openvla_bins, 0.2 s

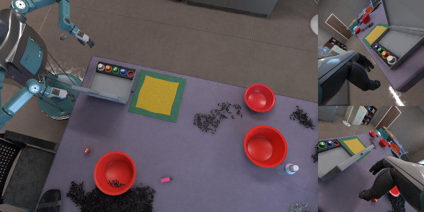R -566 -49 1585, 5 31 95, 99 13 -9, 68, tips 15 5 124, 21 88 126, 4 88 125. L -518 -440 1872, 5 31 95, -95 -27 14, 41, tips 15 -19 124, 21 -75 125, 4 -75 125. Base. Camera 1800, -5 -31 -95

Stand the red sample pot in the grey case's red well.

135 163 137 128 133 139 181 128 128 128 128 128 128 128 128 128 128 128 128 128 128 128 110 128 128 128 128 128 128 128 128 128 128 128 128
